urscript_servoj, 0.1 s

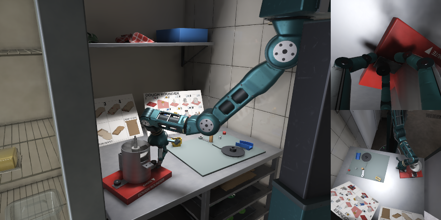R joints -49 34 60 -31 -103 -77, 417 334 54, -7 12 -99, -52 84 14, 42, tips 0 -29 152, 24 14 153, -27 16 154. Torso joints 759. Base. Camera -501 547 601, 92 -26 -29, -28 -96 -1
servoj([-0.8573, 0.5916, 1.0521, -0.5409, -1.7893, -1.3433])
rq_move(182)
set_thumb([0.000, -0.029, 0.152])
set_index([0.024, 0.014, 0.153])
set_middle([-0.027, 0.016, 0.154])
set_torso([0.759])
set_base([0.000, 0.000, 0.0000])

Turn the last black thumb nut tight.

servoj([-0.8040, 0.5696, 1.0870, -0.5526, -1.7774, -1.3968])
rq_move(187)
set_thumb([0.000, -0.028, 0.153])
set_index([0.024, 0.014, 0.152])
set_middle([-0.024, 0.014, 0.152])
